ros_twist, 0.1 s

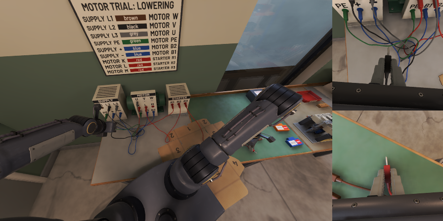R -40 -661 15, -46 -7 -88, -15 99 0, 11. L 452 49 210, 39 -27 -88, -56 -83 0, 11. Base. Head -31 52. Camera 36 -41 749, 53 -32 -78, -52 -85 0

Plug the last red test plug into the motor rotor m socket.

right_twist: {linear: {x: -0.017, y: -0.002, z: 0.014}, angular: {x: 0.00, y: 0.00, z: 0.00}}
right_gripper: {position: 0.000}
left_twist: {linear: {x: 0.000, y: 0.000, z: 0.000}, angular: {x: 0.00, y: 0.00, z: 0.00}}
left_gripper: {position: 0.000}
cmd_vel: {linear: {x: 0.000, y: 0.000}, angular: {z: 0.00}}
head: {pan: 0.00, tilt: 0.00}
